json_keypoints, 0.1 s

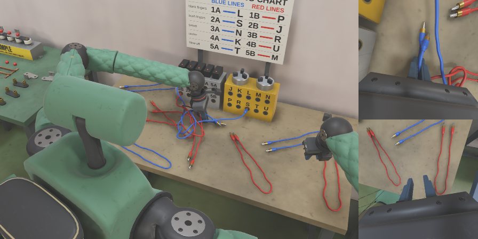R 677 -333 177, 32 27 -91, 65 -76 0, 27. L 766 176 24, 10 -22 -97, -91 -42 0, 5. Base. Camera -256 -527 1076, 58 49 -65, 62 -78 -3
{"right": {"points": [638.6, -364.9, 286.6, 661.6, -314.7, 177.5, 691.7, -350.4, 177.4]}, "left": {"points": [754.4, 202.3, 140.8, 754.9, 170.6, 24.4, 777.8, 181.2, 24.3]}, "base": [0.0, 0.0, 0.000]}

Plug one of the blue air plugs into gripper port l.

{"right": {"points": [638.8, -364.9, 286.5, 661.8, -314.7, 177.4, 691.9, -350.4, 177.4]}, "left": {"points": [754.3, 202.0, 142.5, 747.9, 167.2, 26.1, 784.5, 184.2, 26.0]}, "base": [0.0, 0.1, 0.000]}
